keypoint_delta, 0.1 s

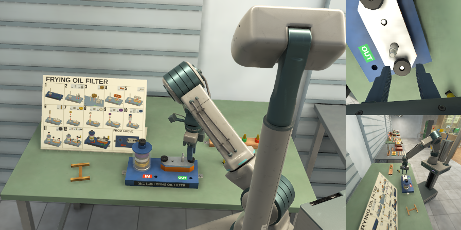R 113 959 1221, 1 100 0, 30 0 96, 36. Base. Camera 1060, 2 54 84, 100 -4 0

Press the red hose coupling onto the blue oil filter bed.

R489461509484499505487499504 B500500500
